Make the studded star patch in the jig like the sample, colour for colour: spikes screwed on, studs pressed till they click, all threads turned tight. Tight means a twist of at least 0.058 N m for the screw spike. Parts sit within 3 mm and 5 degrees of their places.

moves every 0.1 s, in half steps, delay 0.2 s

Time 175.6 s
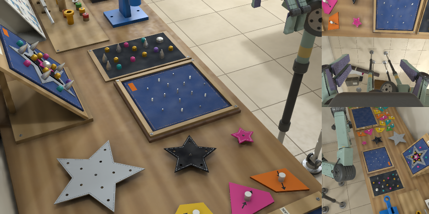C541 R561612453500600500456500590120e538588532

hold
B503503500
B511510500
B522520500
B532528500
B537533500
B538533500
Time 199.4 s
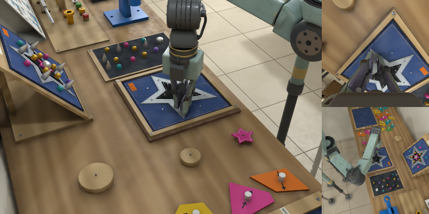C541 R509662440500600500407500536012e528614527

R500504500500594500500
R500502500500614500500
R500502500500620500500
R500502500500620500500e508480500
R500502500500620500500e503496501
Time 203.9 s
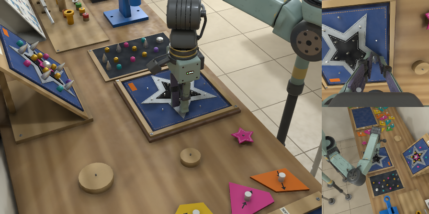C541 R509663440500600500534500406018e528616527

R502500499500380500500e500500500
R501500502500382500500e503496503
R501500502500378500500e503494501
R500500500500378500500
R500500500500378500500e500500500
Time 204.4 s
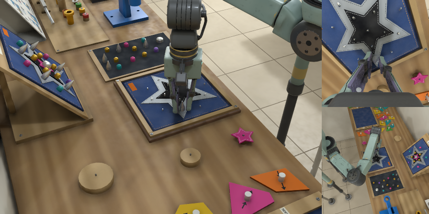C541 R510663440500600500600500500018e528616527

R500500500500380500500
R501500502500380500500e502494499
R500502500500382500500e500500500
R498500501500378500500e504488501
R497500499500378500500e500498500
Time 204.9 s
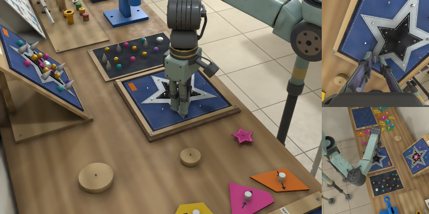C541 R510663440500600500544500590018e527617527

R498498501500380500500e500498500
R500500500500380500500e500500500
R500500500500382500500
R499500498500382500500
R499500498500406500489
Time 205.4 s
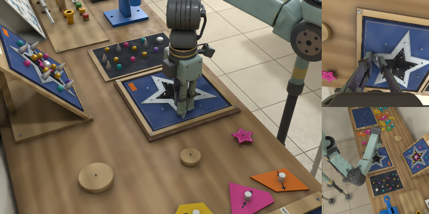C541 R509663440500600500438500579018e528616527

R500502500500452500500
hold
hold
hold
hold
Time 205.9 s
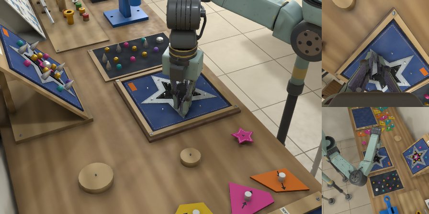C541 R509663440500600500406500535013e526622526

R500500500500528500500
R500500500500574500500e510470505
R500500500500606500500
R501500502500616500500
R500500500500622500500
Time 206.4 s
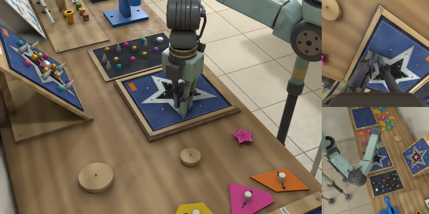C541 R509663440500600500419500558012e527619527

R502500499500620500500
R502500499500618500500e519450500
R500500500500620500500
R500500500500622500500e508480500
R500500500500622500500e501502502
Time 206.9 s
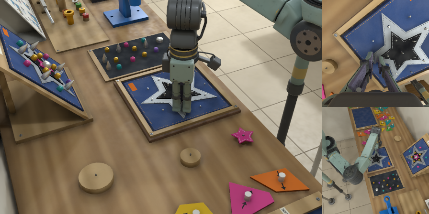C541 R510663440500600500514500599012e531607527

R500500500500620500500e499506503
R500500500500620500500e501500502
R499500498500620500500e500498500
R499500498500620500500e498506501
R500500500500620500500e500500500
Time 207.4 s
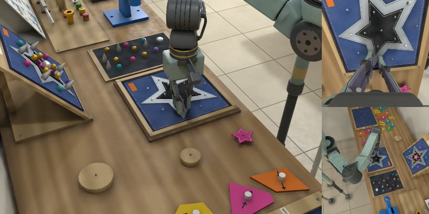C541 R510663440500600500595499530012e532605527

R500500500501618502500e500500500
R500500500501622502500e502494499
R500500500500622500500e498506501
R500500500500622500500e502496499
R500500500500618500500e499500498
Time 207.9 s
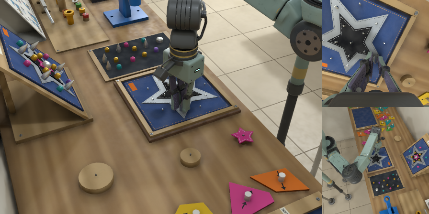C541 R510663440500600500560500420012e532604527

R500502500500622500500e504490499
R498502501500622500500e497504499
R498502501500620500500e499500498
R498502501500622500500e497506499
R500502500500620500500
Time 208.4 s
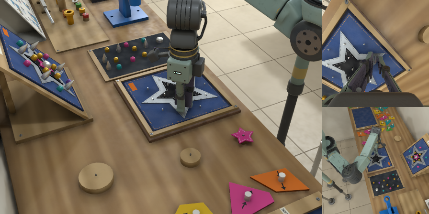C541 R510663440500600500455500411012e532604527

R500502500500622500500e513466496
R500502500499592498500
R500502500499546498500
hold
hold
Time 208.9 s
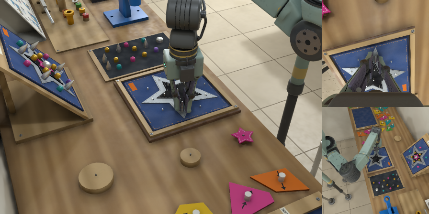C541 R509663440500600500402500482012e534599527

R500502500500498500510
R500502500500498500506
hold
hold
R500498500500492500500
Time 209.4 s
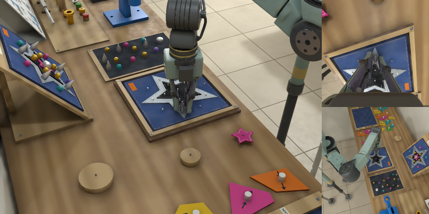C541 R509663440500600500401500488018e535599527

R499498498500450500500
R499498498500406500500
R500500500500384500500
R500500500500380500500e477554499
R500500500501380502500
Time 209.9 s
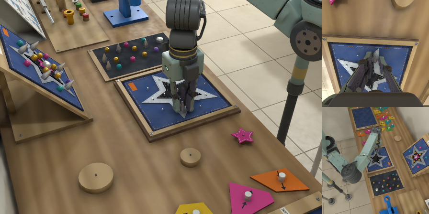C541 R509663440500600500417500445018e533603527

R502502499501380502500
R502500499500380500500
R500500500502380499500e493514498
R500500500500378500500
R502500499500378500500e500500500
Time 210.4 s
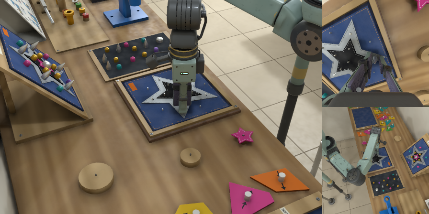C541 R510663439500600500513500401018e528615527

R500500500500382500500e503494503
R501500502500380500500e500500500
R501500502500380500500e501502502
R500500500500378500500e501500502
R500500500500378500500e503494501
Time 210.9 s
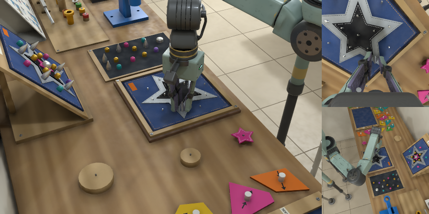C541 R510663440500600500590500457018e528616527

R500500500500378500500
R498500501500380500500e501500502
R500500500500380500500e501500502
R500500500500382500500e503492501
R500500500500380500500e501502502
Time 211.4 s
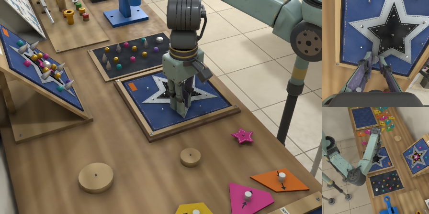C541 R510663440500600500578500563018e527617527

R498500501500378500500e500502500
R500500500500378500500e500500500
R500500500500380500500e499498498
R500500500500378500500e503494501
R500500500500380500500
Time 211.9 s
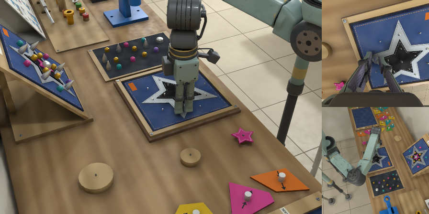C541 R510663440500600500468500595018e528616527

R500500500500390500489
R499500498500428500500
R497500499500474500500
R500500500
R500500500500500500500
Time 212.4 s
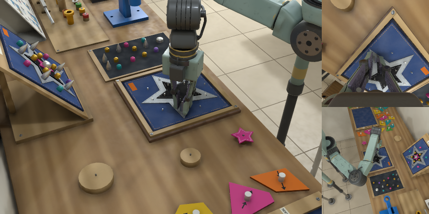C541 R509663440500600500407500536013e526620527

hold
R500500500500508500500
R501500502500550500500
R501500502500594500500e514460504
R500500500500616500500
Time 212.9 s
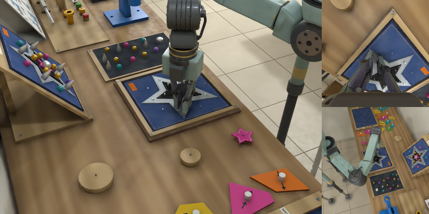C541 R509663440500600500407500538012e526620527

R500500500500618500500
R500500500500620500500
R500500500500620500500
R500500500500620500500
R500500500500620500500e506484500
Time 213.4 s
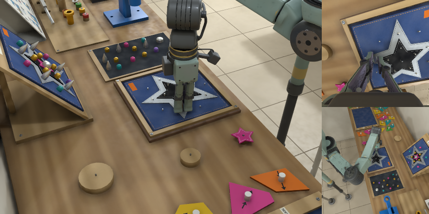C541 R509663440500600500482500598012e530609527

R502500499500618500500e501500502
R502500499500620500500e498504501
R500500500500622500500e501500502
R500500500500622500500e501500502
R500500500500622500500e498506501
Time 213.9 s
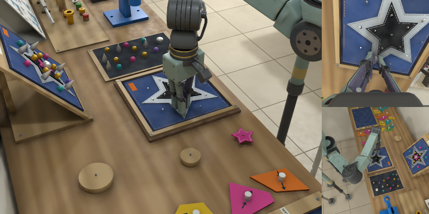C541 R510663440500600500586500551012e532605527

R499502498500622500500e501498502
R499500498500620500500e500500500
R500500500500620500500e503496501
R500500500500620500500e498506501
R500502500500620500500e502496499
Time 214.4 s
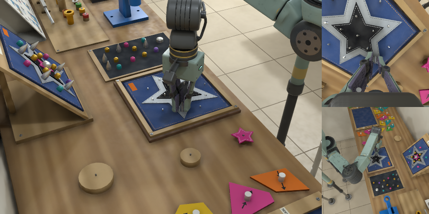C541 R510663440500600500583500445012e532605527

R499502498500622500500e498504501
R500502500500620500500e502494499
R498502501500620500500e500500500
R498502501500622500500e500500500
R498502501500620500500e497506499
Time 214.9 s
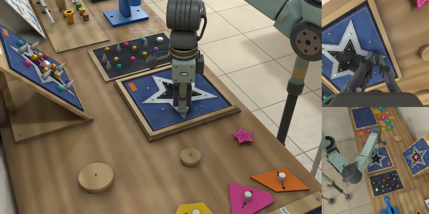C541 R510663440500600500487500401012e532604527

R500502500500618500500
R500502500500622500500e504492499
R500502500500614500500e502496499
R500500500499570498500
R500500500499526498500
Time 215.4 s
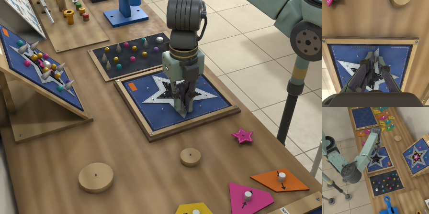C541 R509663440500600500409500458012e533603527

hold
hold
R500500500500500500510
R500500500500500500507
hold
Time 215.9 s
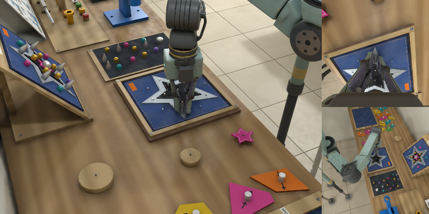C541 R509663440500600500401500488012e533602527

hold
R500500500500490500500
R500500500500450500500
R500500500500406500500
R499500498500386500500e479548500
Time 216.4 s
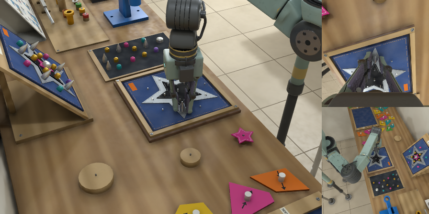C541 R509663440500600500402500481019e533602527

R499500498501380502500
R500500500500380500500
R502500499500378500500
R500500500500380500500e493518498
R500502500501380502500
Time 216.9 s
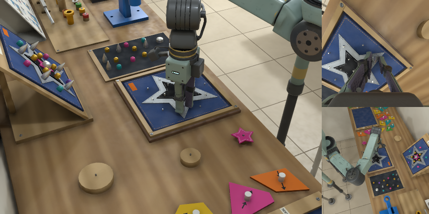C541 R509663440500600500458500409019e529613527

R500500500501378502500e499498498
R502500499500378500500e503494501
R503500501500380500500e503496501
R501500502500380500500e501502502
R498500501500380500500e499498498
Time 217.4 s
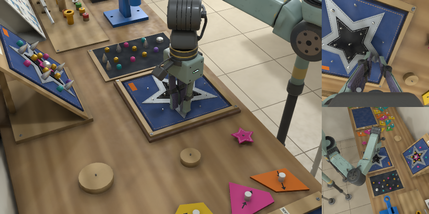C541 R510663440500600500572500430019e528616527

R500500500500382500500e502494499
R500500500500380500500e498508501
R501500502500380500500e503496501
R500500500500380500500
R500500500500378500500e503494501
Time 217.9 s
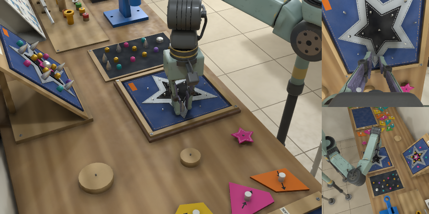C541 R510663440500600500594500533019e528616527

R500500500500380500500
R498500501500378500500e500498500
R500500500500378500500e500498500
R500500500500380500500e502492499
R500500500500380500500e499500498
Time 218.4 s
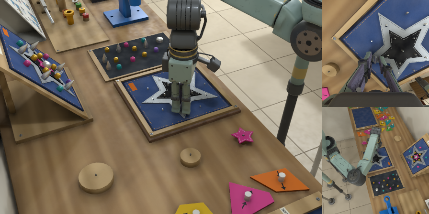C541 R509663440500600500511500599019e527617527

R498500501500378500500
R499500498500380500500
R499500498500386500489e488534495
R500500500500428500500
hold
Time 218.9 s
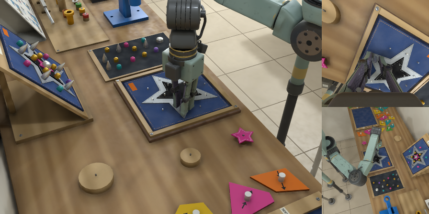C541 R509663440500600500416500555019e526620527

hold
hold
hold
R500500500500508500495
R500500500500548500500
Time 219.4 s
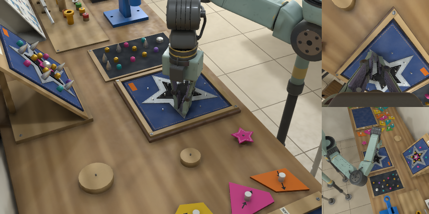C541 R509663440500600500407500536012e525623526

R500502500500594500500
R500502500500616500500
R500502500500618500500
R500502500500620500500e518452503
R500502500500618500500
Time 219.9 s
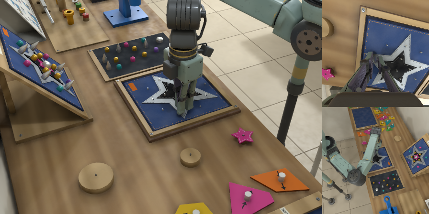C541 R509663440500600500451500587012e527617527

R500502500500622500500
R500502500500620500500
R500502500500622500500e508480498
R500502500500620500500e501496497
R499502498500618500500e497504499
